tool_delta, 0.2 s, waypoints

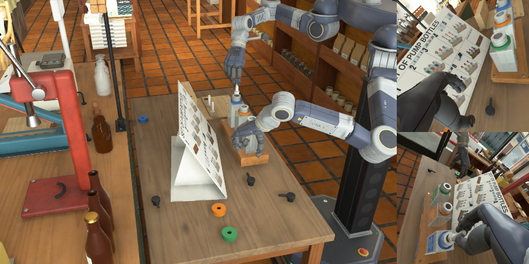R 148 630 1425, -1 100 -2, -31 -2 -95, 4, tips 15 35 123, 23 53 125, 6 54 125, -10 43 56, -22 41 51. L 156 716 1055, 0 100 1, 79 0 -62, 57, tips 15 -11 124, 24 -83 126, 7 -83 126, -10 -40 66, -21 -39 60. Base. Camera 861, -1 52 85, 100 2 0

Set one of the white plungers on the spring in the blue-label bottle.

R501499504500500500496t500507498i499496499m501496498r500500500l500500500 L500500500500500500501t500501500i500500500r500500499l499500500 B500500500
